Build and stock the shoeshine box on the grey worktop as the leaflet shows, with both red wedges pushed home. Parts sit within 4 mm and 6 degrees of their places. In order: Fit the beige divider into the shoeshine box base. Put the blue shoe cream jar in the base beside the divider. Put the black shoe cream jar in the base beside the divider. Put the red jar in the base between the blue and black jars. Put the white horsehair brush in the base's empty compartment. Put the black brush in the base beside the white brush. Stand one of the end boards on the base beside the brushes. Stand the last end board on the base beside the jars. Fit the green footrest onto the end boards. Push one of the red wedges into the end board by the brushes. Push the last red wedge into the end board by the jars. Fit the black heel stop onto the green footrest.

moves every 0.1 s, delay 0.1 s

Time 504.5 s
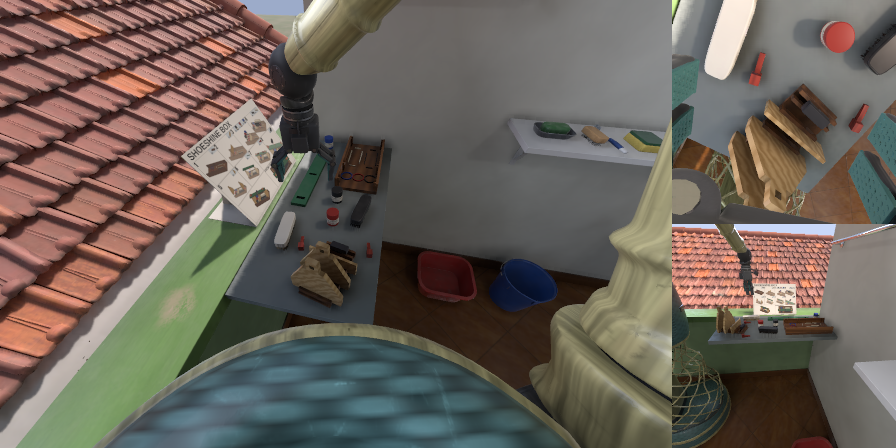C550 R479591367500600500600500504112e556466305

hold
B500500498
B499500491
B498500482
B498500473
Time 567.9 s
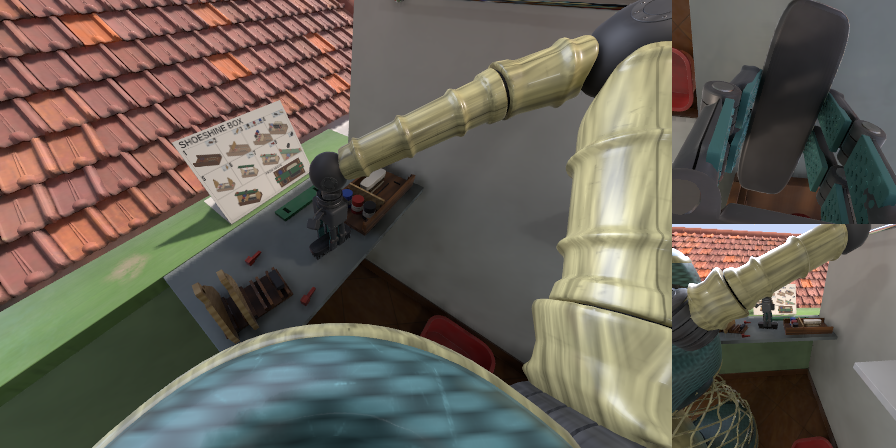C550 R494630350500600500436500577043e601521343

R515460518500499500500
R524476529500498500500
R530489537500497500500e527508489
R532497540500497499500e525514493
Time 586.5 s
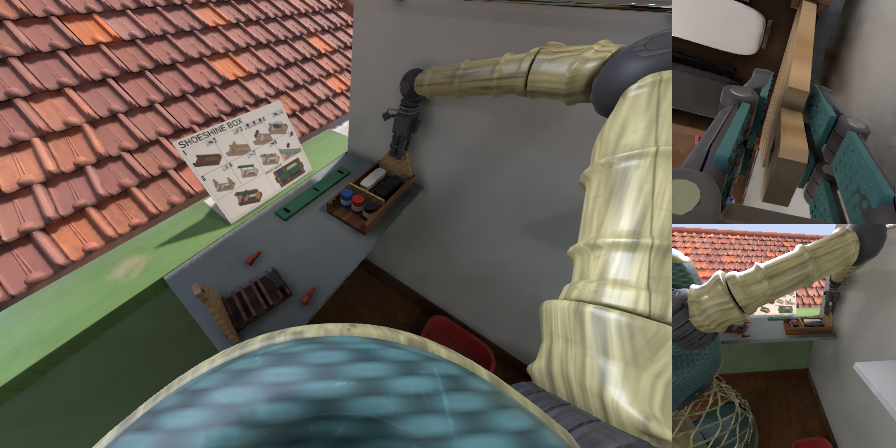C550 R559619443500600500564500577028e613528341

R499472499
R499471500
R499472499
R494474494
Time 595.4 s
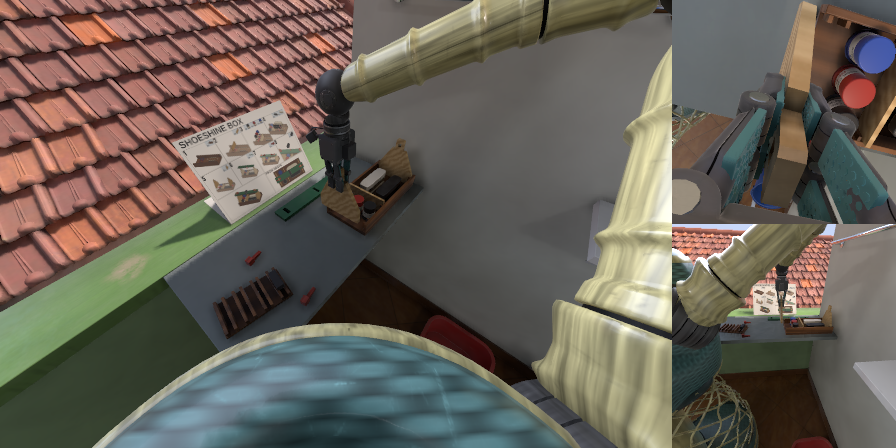C550 R501604378503600496565501576012e597498330

R510507512501499499500
R503505505
hold
hold
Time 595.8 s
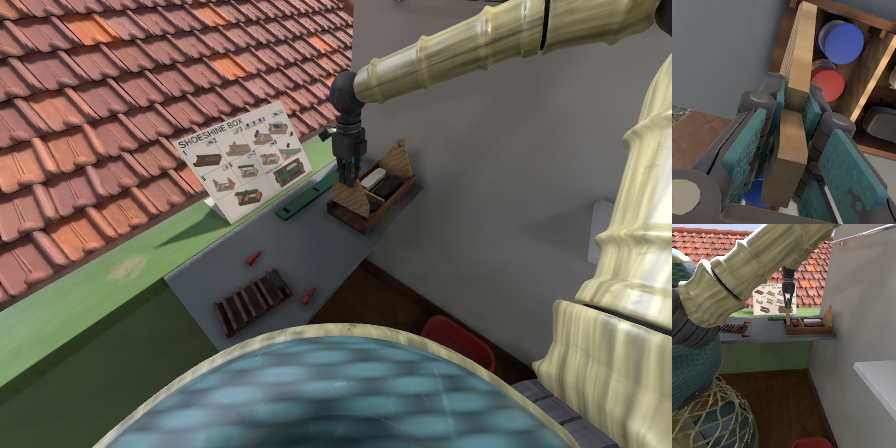C550 R507607385504600496564500577012e601501331

hold
hold
R500500499
R500502499
R500504499500500501500
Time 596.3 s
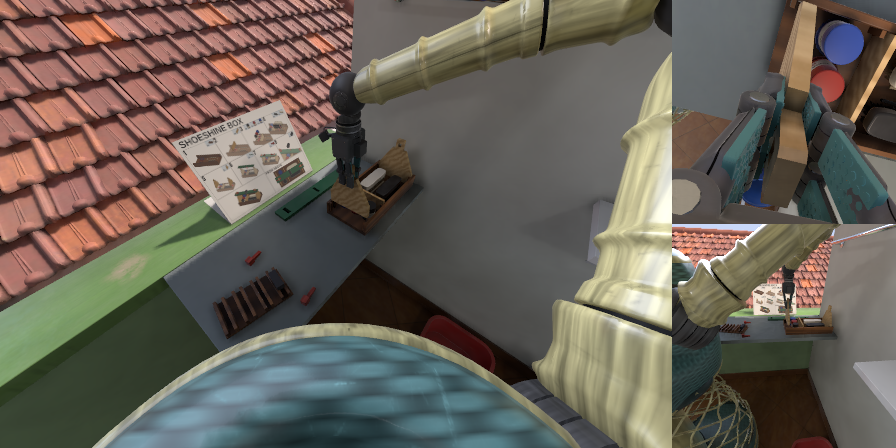C550 R508607385504600496564500577012e600501331

R500505499
R500505499
R500504500
R499503501
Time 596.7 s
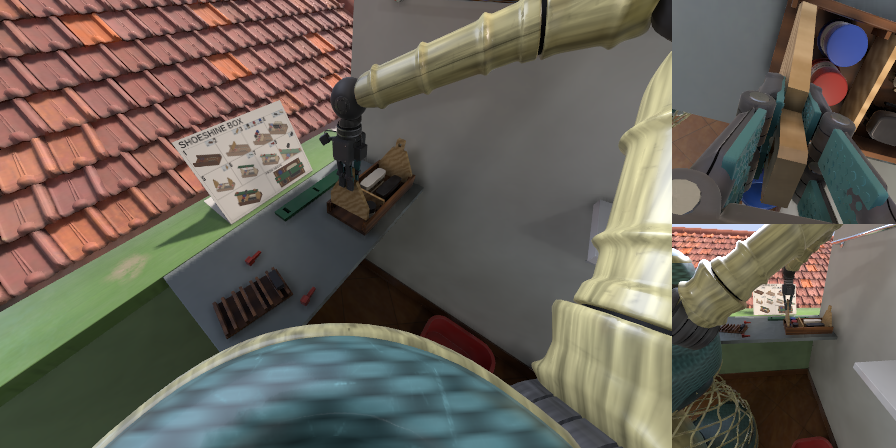C550 R508610384503600496564501577012e601502332

R498502501
R498502500
R500502499501500501500
R501503499502500502500
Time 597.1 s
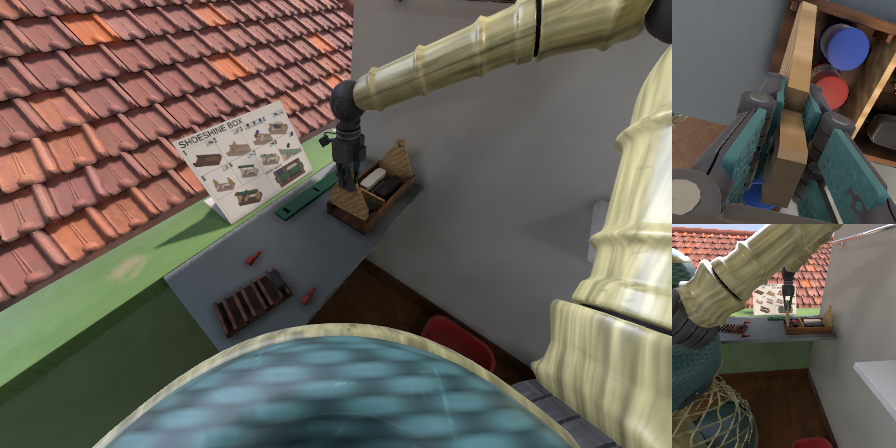C550 R507611385503600497564500577012e600502332

R502503498502500502500
R502504498501500502500
R501504499
R501504499500500501500
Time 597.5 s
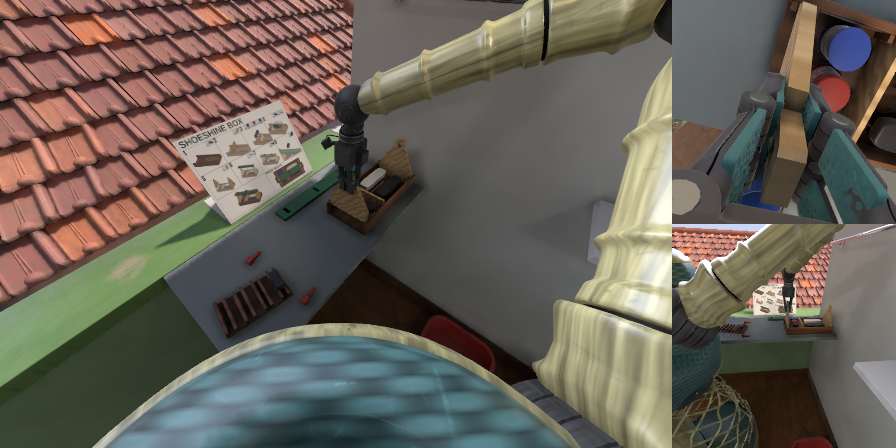C550 R508613384500600499564501577012e602503331

R501504499501500501500
R501505499
R500505499
R500505499e502504502
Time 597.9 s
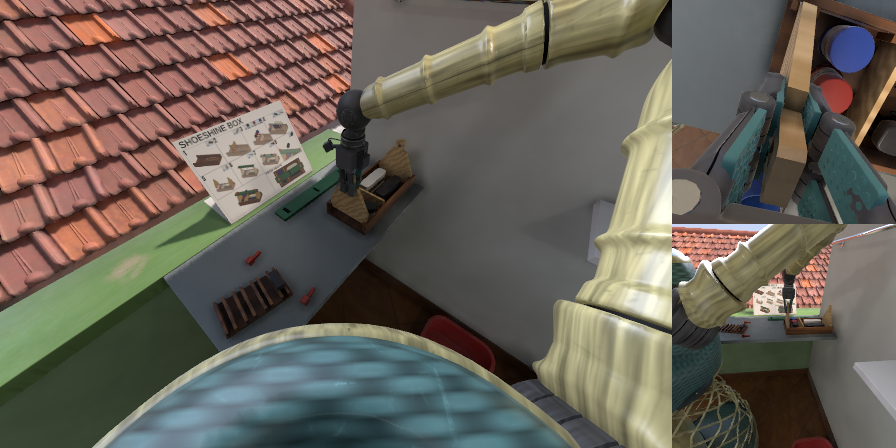C550 R509615384499600500564501577012e603504332

R500504500
R500505500
R499505499
R499505499
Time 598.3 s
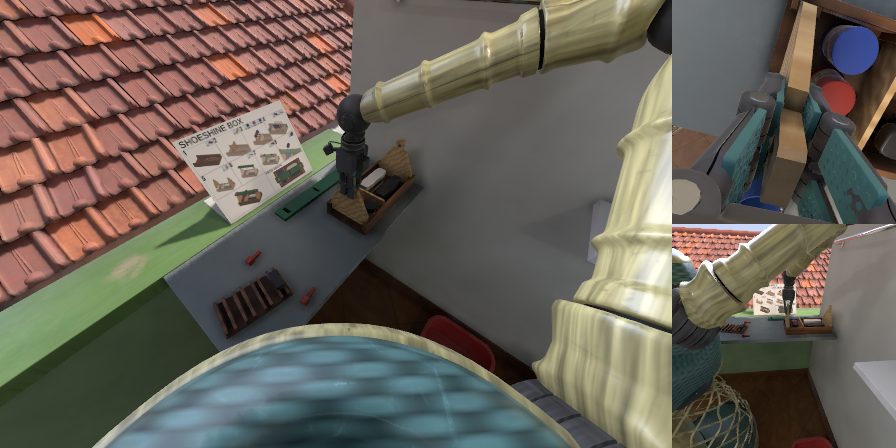C550 R509617384499600500564501577012e603505332

R500505500
R500505500
R500504500
R499503500
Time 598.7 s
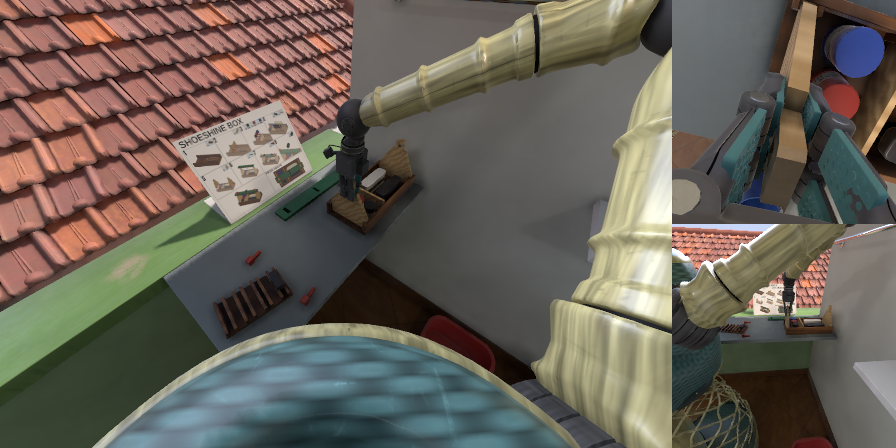C550 R509620384499600499564501577012e603506333

hold
hold
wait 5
R499500500
hold
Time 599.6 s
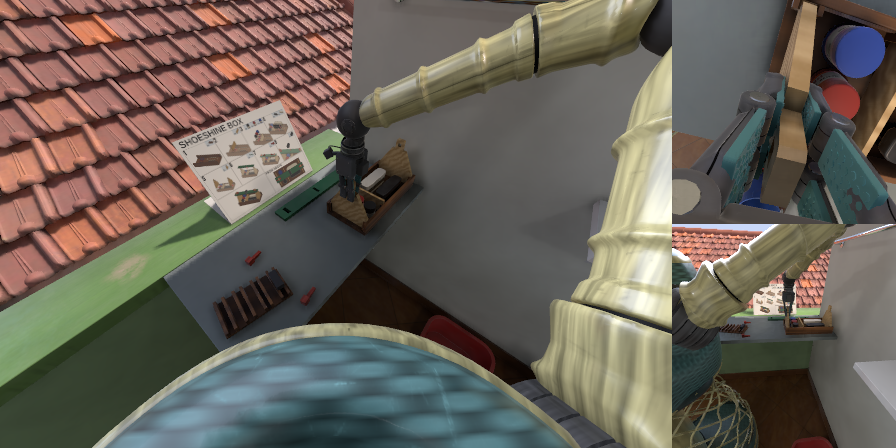C550 R509620384499600500564501576012e603506334

hold
hold
R500499500
hold
hold
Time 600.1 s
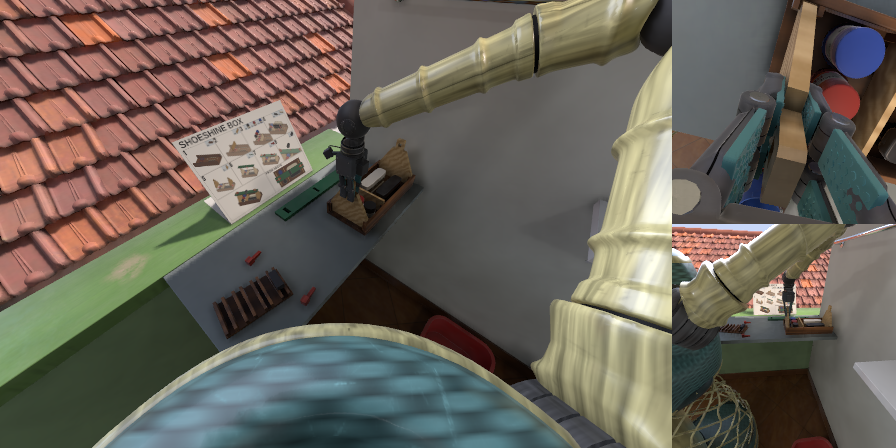C550 R509620384499600500564501577012e603506333

hold
R499500500500500500516
R499501500
R500502499
R500501499
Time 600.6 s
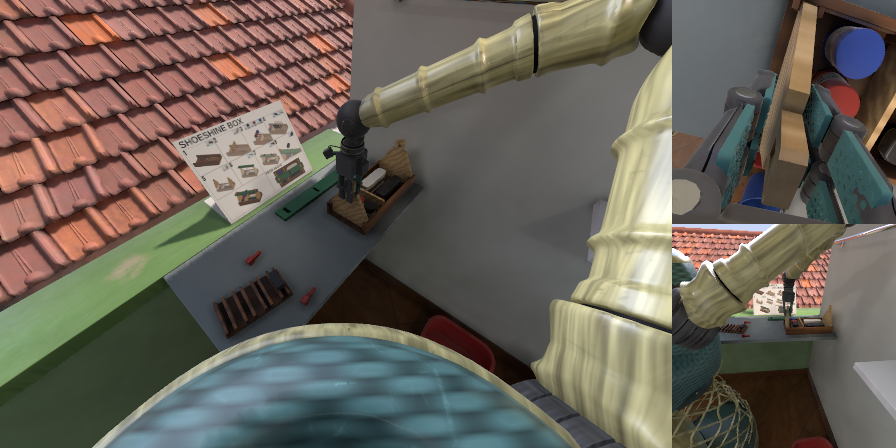C550 R508620384499600499564501577028e603506334

hold
hold
hold
hold
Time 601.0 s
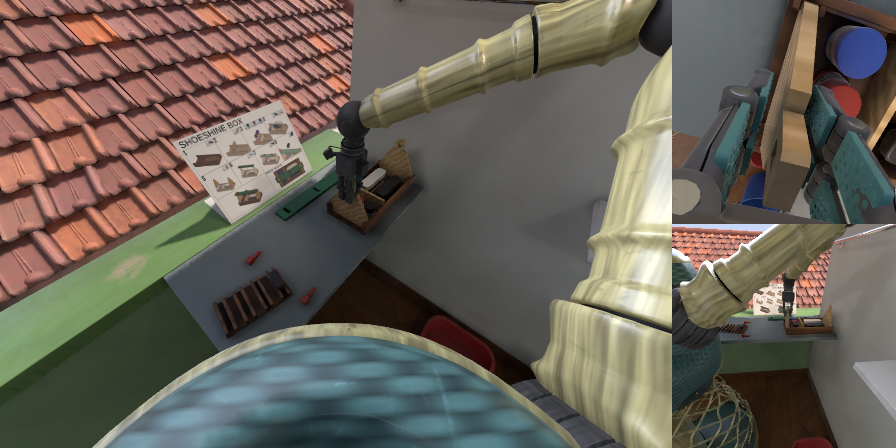C550 R509620383499600499564501577028e603506334

hold
hold
R500498500
R500491500
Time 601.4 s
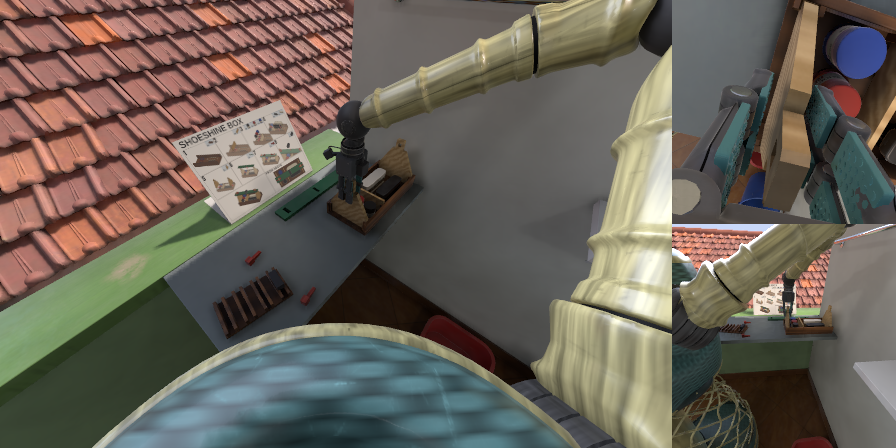C550 R509620383499600499564501577028e603506334

R500482500
R499475500e504492492
R499472499e505492491
R500471500e504491490
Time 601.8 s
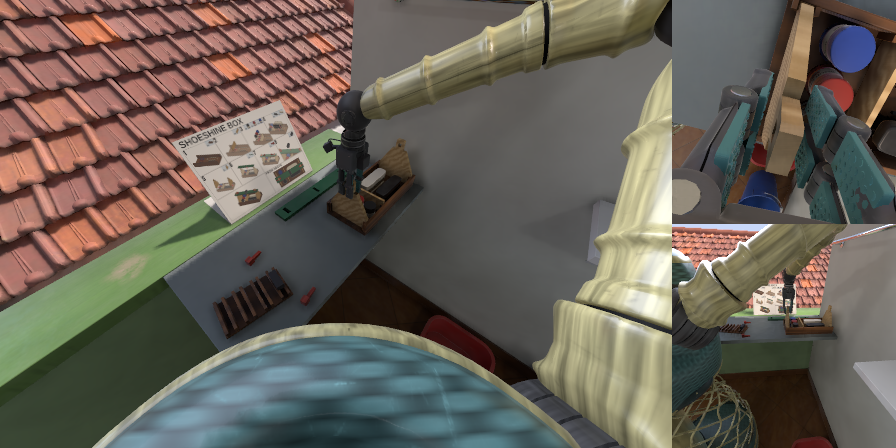C550 R509613384499600500564501577028e604503331

R500472501e502490491
R496476504500504500500e497491494
R492481508500511500500e490491498
R486489517500520499500e479491504
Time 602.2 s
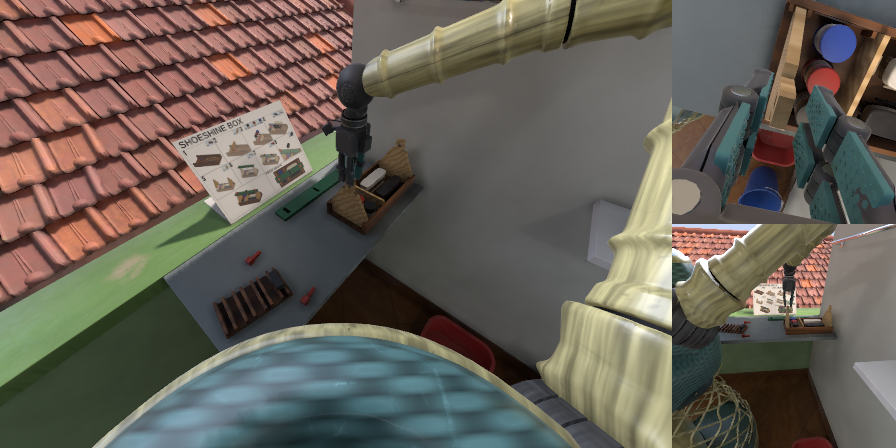C549 R508601384499600500566501575028e604499327

R481495524500527499500
R477500528500531500500
R476502529500533500540e461495511
R477505529500533500540e461498512
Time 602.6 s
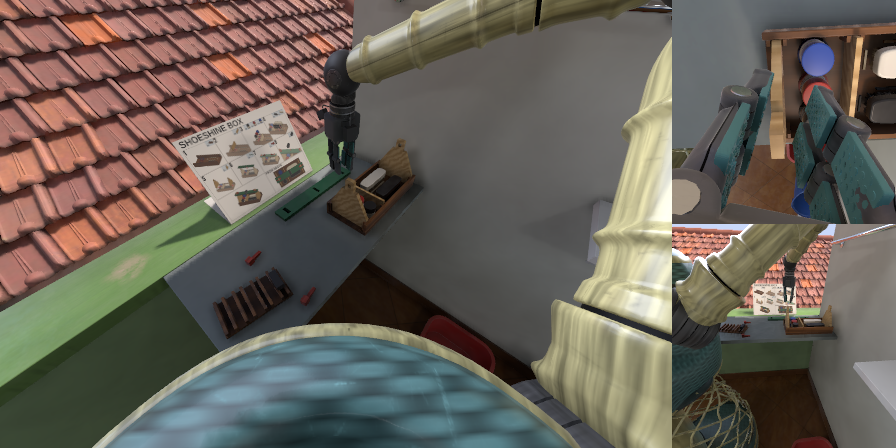C550 R501599394500600499589500545028e592495330

R477507529501534500540e460499511
R476509529501534500540e460501511
R476512529501533500520e459505512
R477519529501533500500e458509513
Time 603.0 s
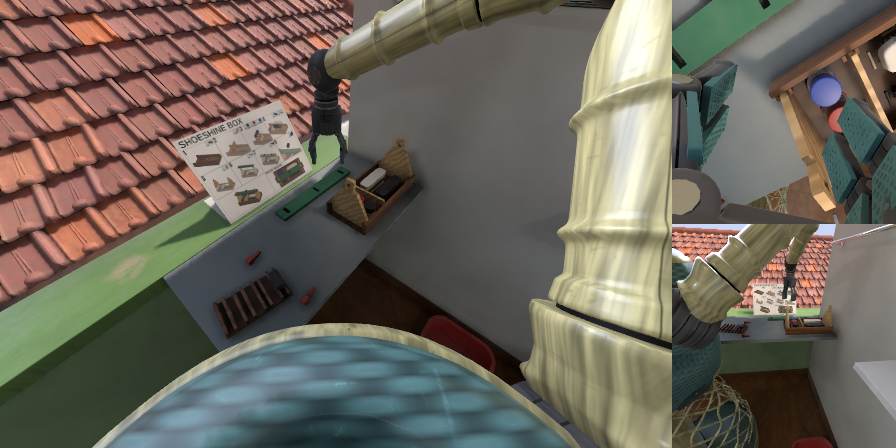C550 R490601407500600499600500495080e574495336

R478528529501533500500e458514515
R480538525501529500500e462519517
R484545520501523501500
R489548514501516501500
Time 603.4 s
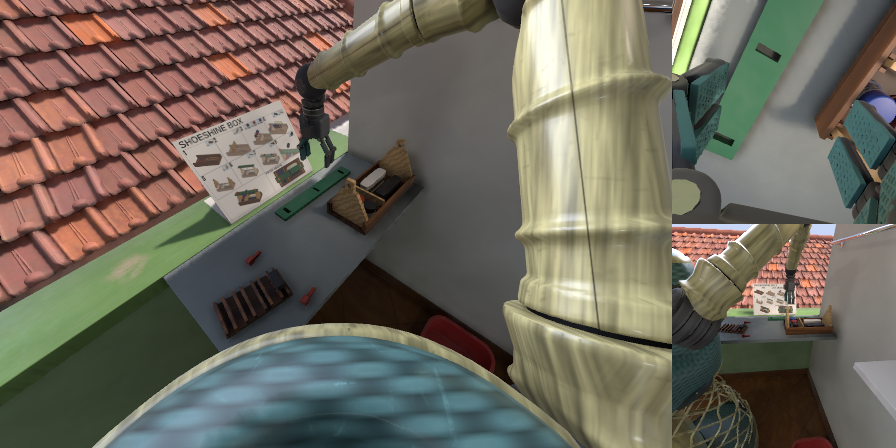C550 R481613419500600499586499448084e556501343

R494546508501509500500
R497536503501504500500e491518510
R500523501
R501510499
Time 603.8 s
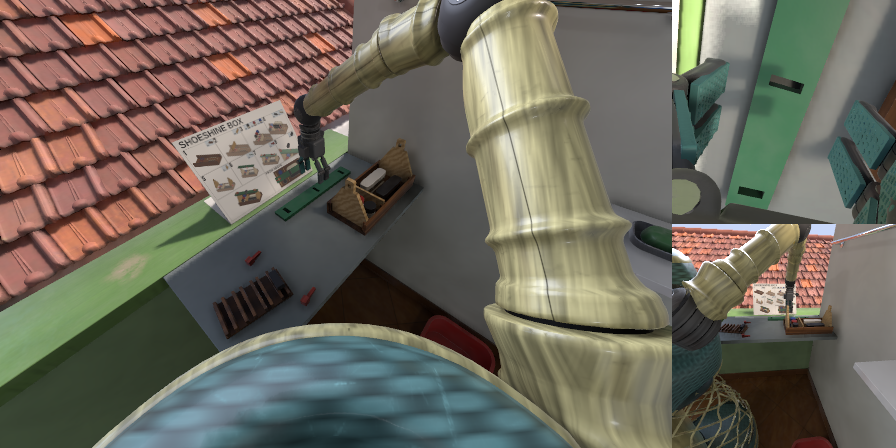C550 R477632424500600500575500434084e547511349

R500503499500500500500
hold
hold
hold
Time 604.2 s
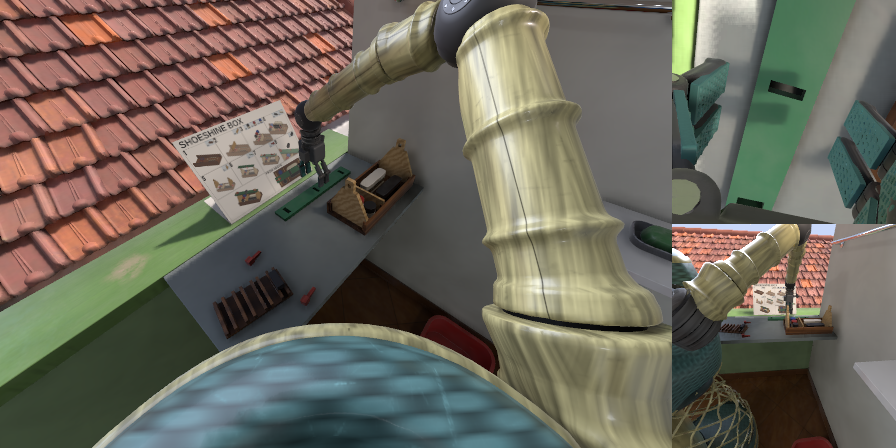C550 R477635424500600500575500434084e547513350

hold
R501509499
R501520499
R501526499
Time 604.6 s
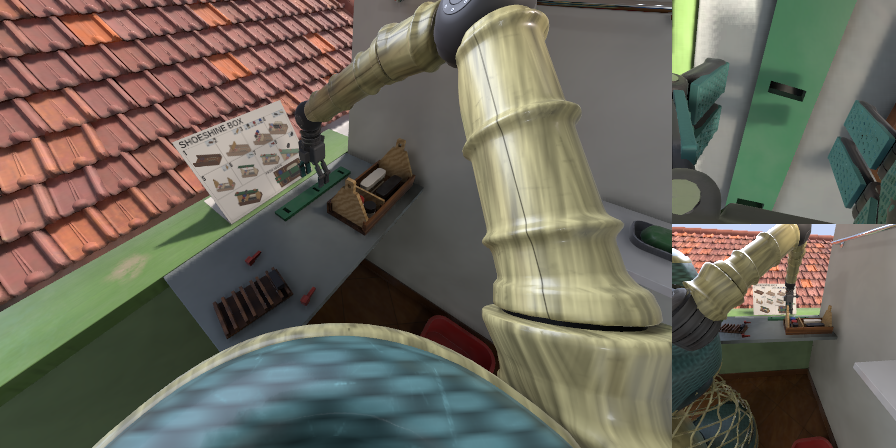C549 R477636424500600500575500434084e547513350

R500526500e497514507
R500521499e499512506
R501513499
R500506500
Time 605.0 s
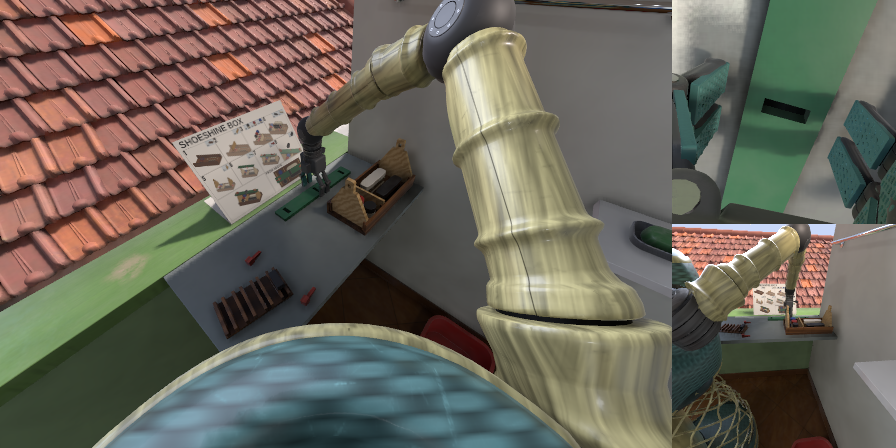C550 R478647423500600500575500434084e545519353

hold
hold
R500499500500500500465
hold
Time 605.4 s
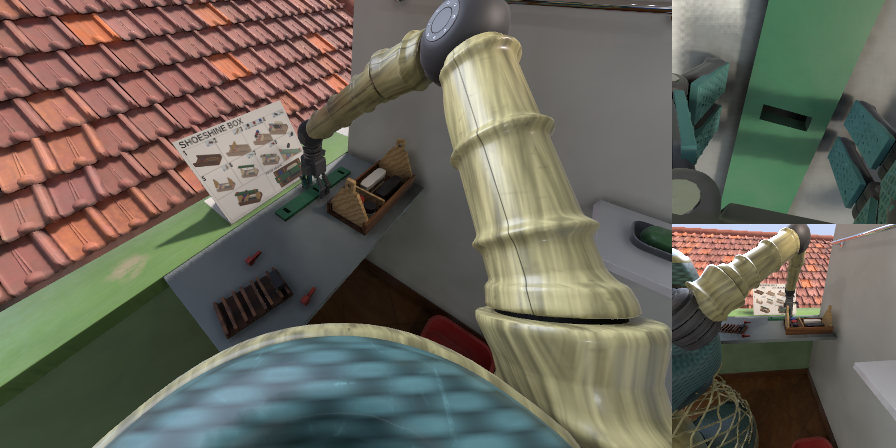C550 R478649424500600500575500434084e545520353

R500500500
hold
hold
hold
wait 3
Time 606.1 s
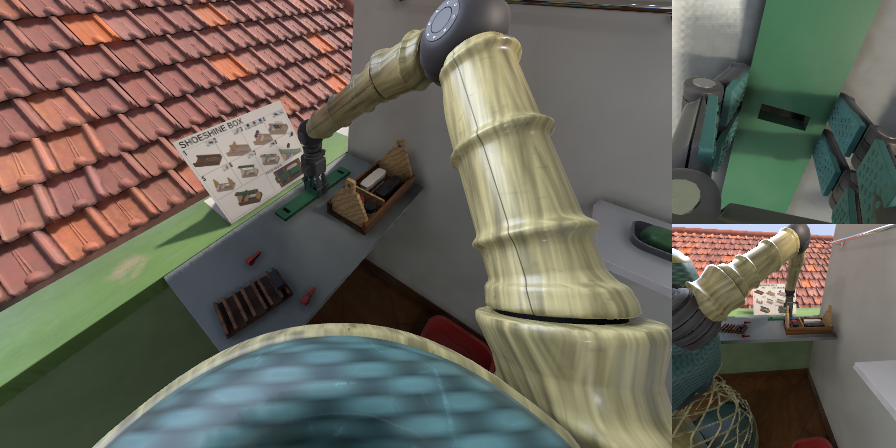C550 R478649424500600500575500434058e545520354

R500490499
R501477499
R503460499e510478489
R505449499e514474486
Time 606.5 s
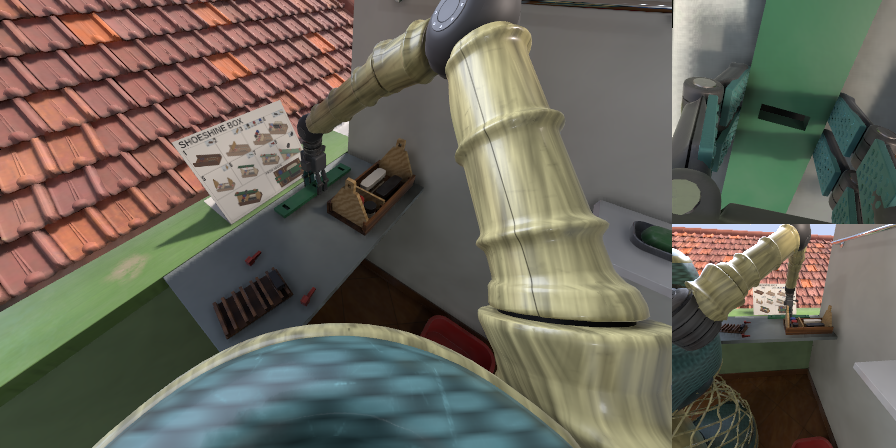C550 R478642423500600500575500434058e546517352

R510447498500500500500e517472484
R515449497e520472483
R521452496e523474483
R528455495e527475482
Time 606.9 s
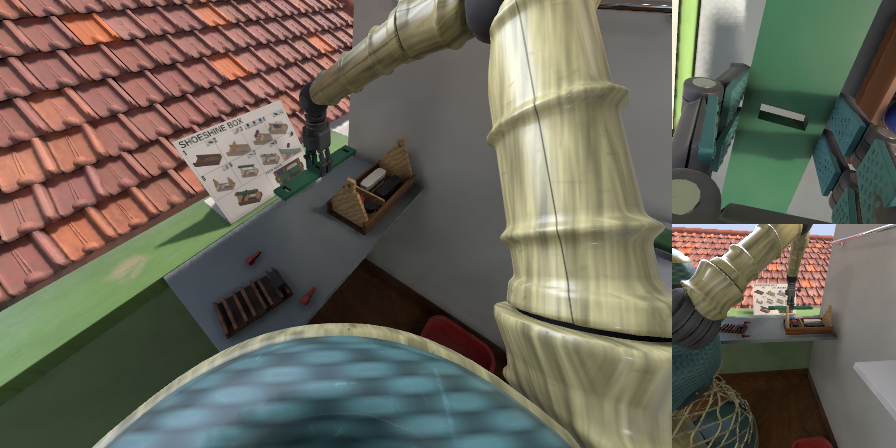C550 R483620422500600500575501434058e553505345

R535461494e531478482
R541468493e535480481
R546476492500499500500e537484482
R549482491e539487482
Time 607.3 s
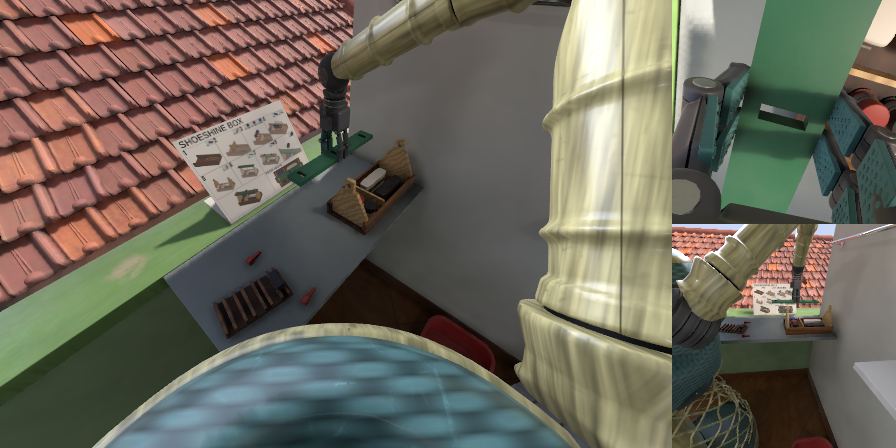C550 R499604419499600500576501435058e567494337

R550486491e539490482
R551488491e538492482
R550492491499499499500e536495483
R544496492e531497485
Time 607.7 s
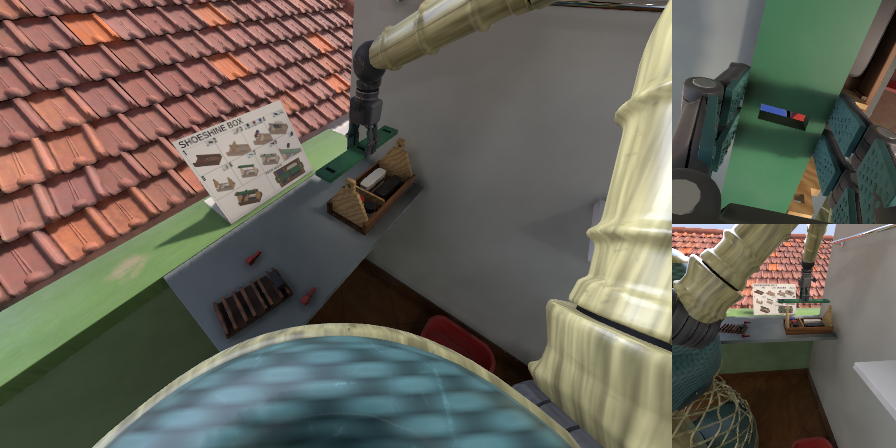C550 R522598415499600501576501435058e584489328

R531502495e521499491
R517506497
R506504499
R501501499
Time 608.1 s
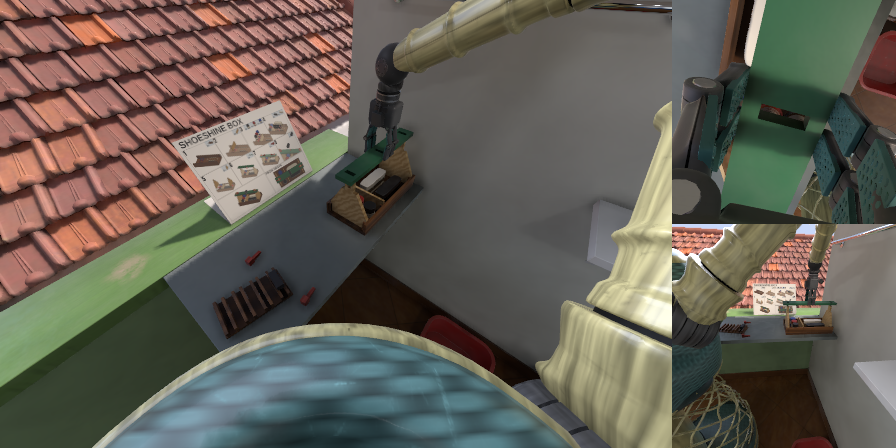C550 R534600413500600500577500436058e594489324

hold
hold
hold
hold
R499500500
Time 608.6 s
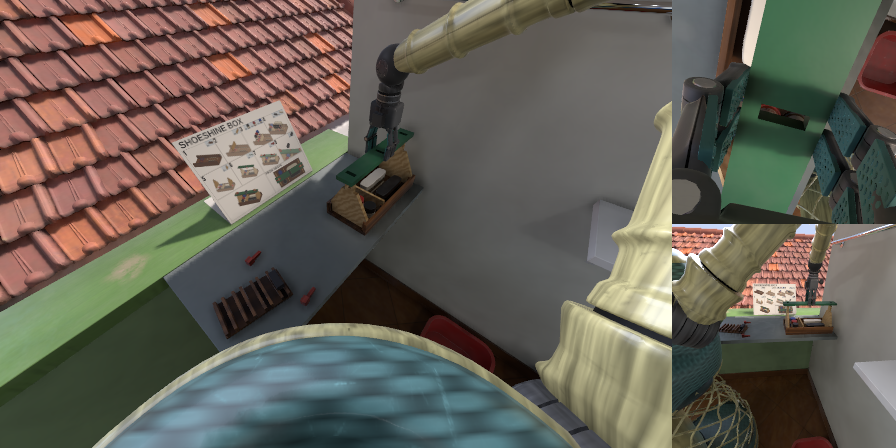C550 R534600413500600500577500436058e594489323

R499502500
R499504500
R499504500
R500504500
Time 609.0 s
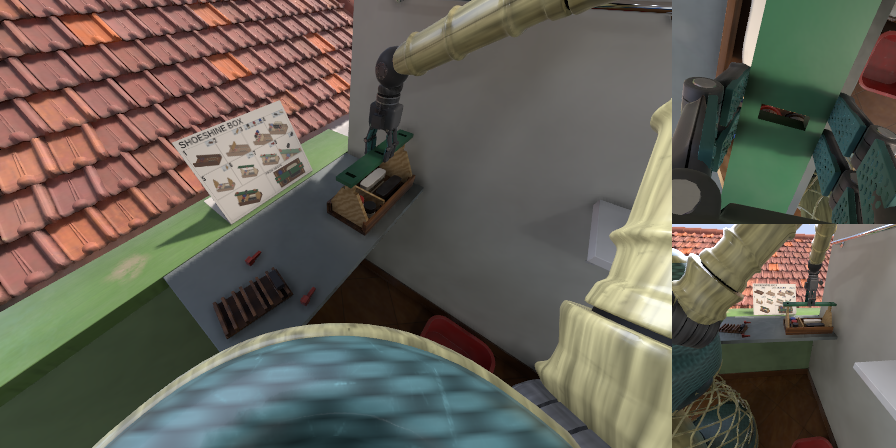C550 R534601413500600500577500436058e594490324

R500504500
R499504500
R499504500
R499505500
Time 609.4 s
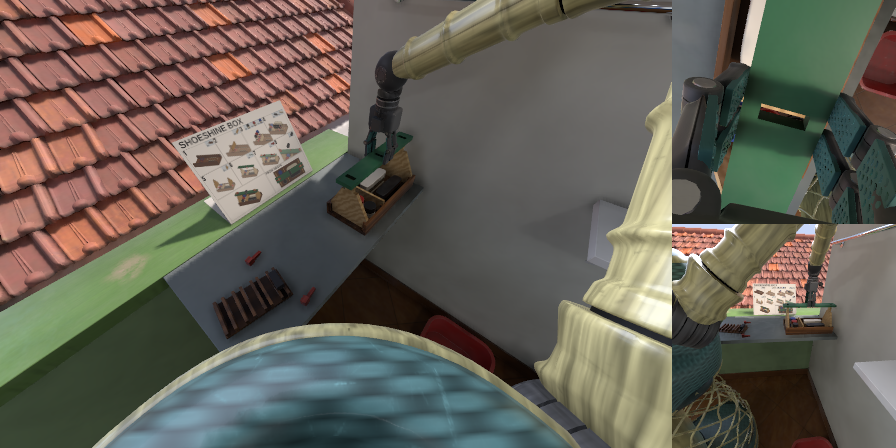C550 R534603413500600500577500436058e594490325

R499505500
R499504499
R500504499
R500504500
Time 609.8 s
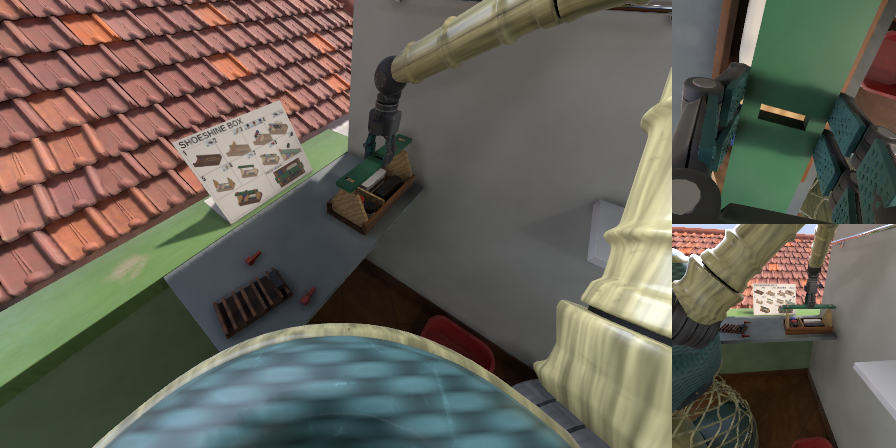C550 R534606413500600500577500436058e593491326

R500504500
R499504500
R499504500e502504502
R499504500
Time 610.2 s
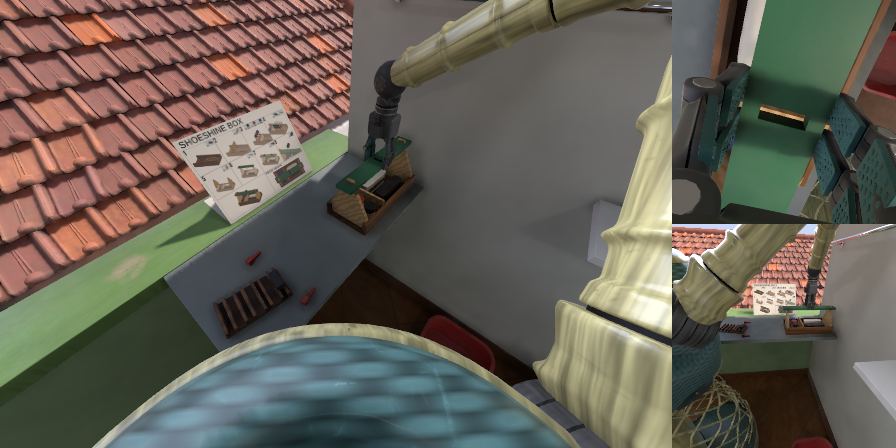C550 R534608413500600500577500436058e593492326

R500505500
R500505500
R499504500
R499504500
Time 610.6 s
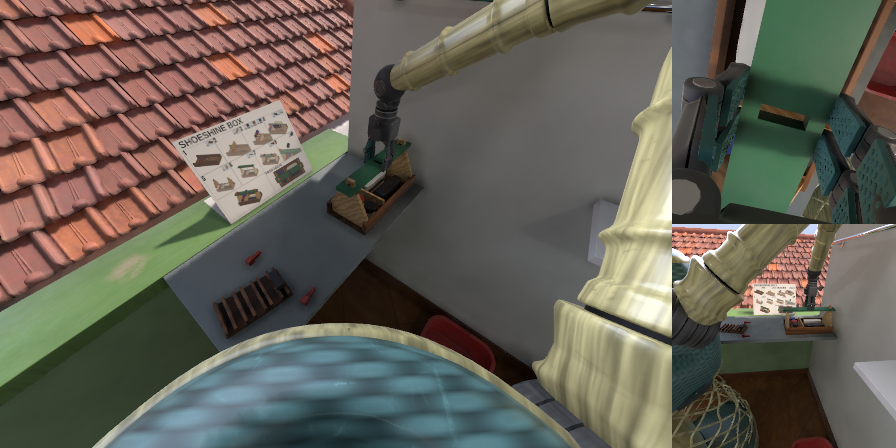C550 R534610413500600500577500436058e593493327

R499504500
R499503500
hold
hold
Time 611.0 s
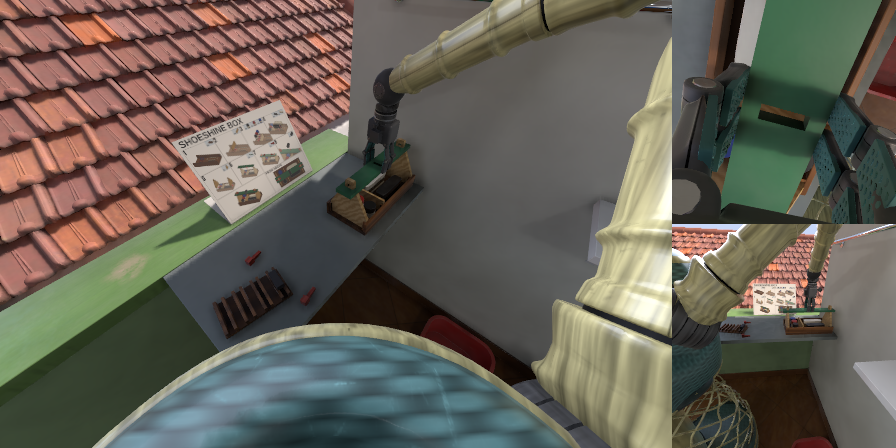C550 R534612413500600500577500436058e593493328

R500500500501500500514
hold
hold
hold
hold
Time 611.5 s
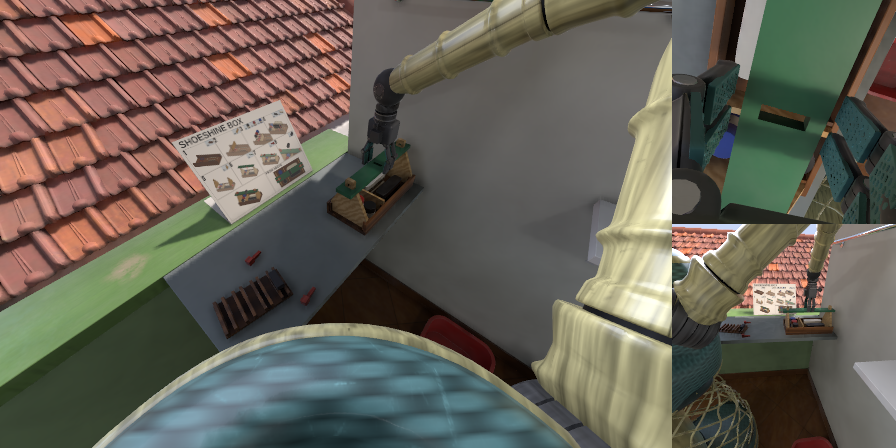C550 R534612414500600501577500436072e593493328

hold
R499490499
R499479499
R495465496500499500500e504489488
R489457491e502485485
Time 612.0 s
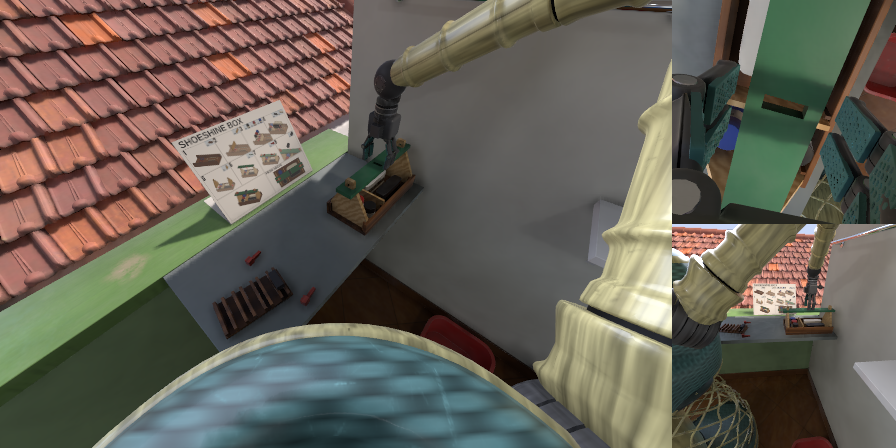C550 R533606413500600501577500436072e593491326

R478460484500499500500e494481484
R467471476499498500476e487481486
R459484471499498500500e482484490
R457495470500498500500e480487493
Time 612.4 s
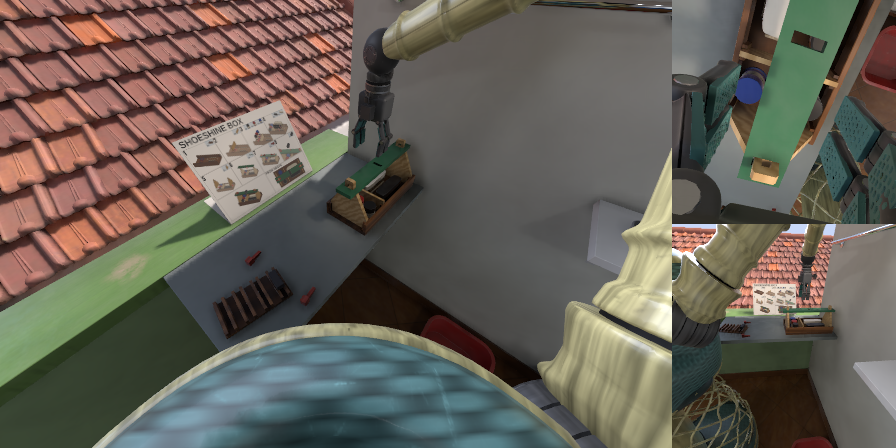C550 R522591405500600500578500438064e591484319

R457504469500497500500e478490496
R458509468e477491499
R458511469499498501500
R458513469499497501500
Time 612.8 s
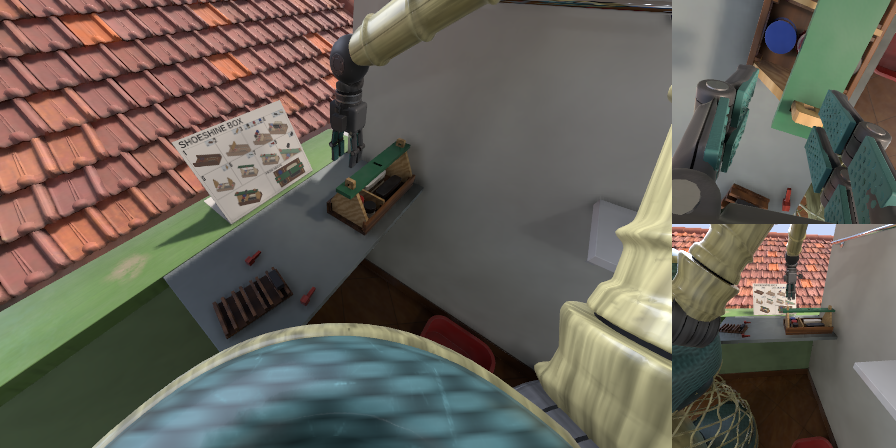C550 R503593391500600501580500440048e581478317

R458514469500497500500e471495501
R458513469500498500500e471496501
R459513469500498501500e470497501
R459513470500497501500e469497500
